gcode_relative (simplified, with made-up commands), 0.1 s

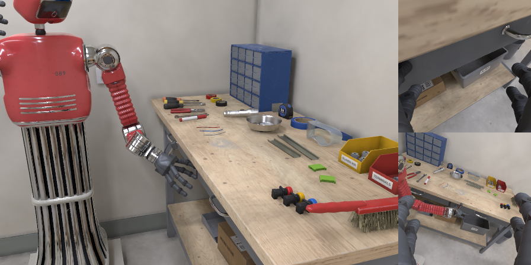R 403 -62 614, -7 95 -29, 93 17 33, 126, tips 18 -74 147, 18 74 147, -18 74 147, -18 -74 147. L 465 483 50, 44 73 -53, 86 -52 0, 126, tips 18 69 147, 18 -75 144, -18 -69 147, -18 69 147. Camera 1589 171 633, -91 27 -32, 29 96 0

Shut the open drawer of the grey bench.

T2 G91 G1 X0.5 Y0.2 Z0.5 A0.0 B0.0 C-0.3 S125.6
T2 M100 (index) 0.0 1.5 0.6
